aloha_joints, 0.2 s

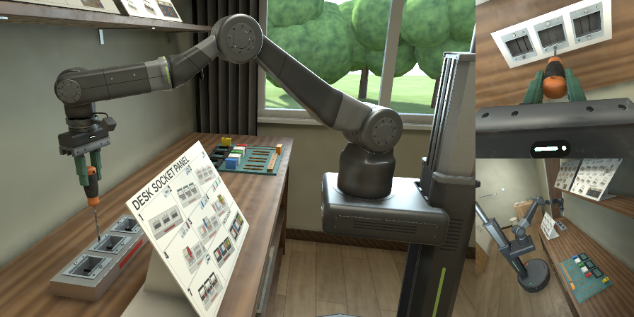R joints -27 66 32 0 82 38, 736 266 221, 0 0 -100, 20 98 0, 31. Torso joints 520. Base. Camera 216 979 541, 20 -93 -32, -98 -21 0
[-0.465, 1.146, 0.557, -0.001, 1.437, 0.667, 0.28, 0.520, 0.000, 0.000, 0.000]

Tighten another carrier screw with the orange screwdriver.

[-0.465, 1.147, 0.562, -0.001, 1.434, 1.190, 0.19, 0.520, 0.000, 0.000, 0.000]
